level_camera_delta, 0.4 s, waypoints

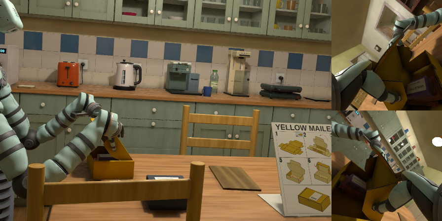R -152 327 1408, 12 85 52, 12 -53 84, 57, tips 15 6 105, 18 76 105, 3 76 105. L -204 326 1557, 42 85 -33, -62 53 58, 59, tips 15 -5 105, 17 -77 105, 3 -76 105. Base. Camera 460, 1 14 99, 100 -8 0

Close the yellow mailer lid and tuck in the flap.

R496506498503497497502t500497500i500500500 L496507499501503496499t500499500i500502500m500500500 B500500500
